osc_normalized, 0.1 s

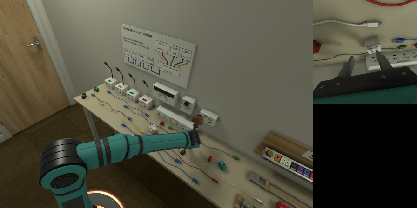R 762 -114 73, 53 22 -82, -39 92 0, 63. Base. Camera 180 -367 880, 53 54 -65, 74 -67 5

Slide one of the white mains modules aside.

[-0.002, 0.024, -0.004, 0.001, -0.001, 0.027, -0.14, 0.000, 0.000, 0.000]
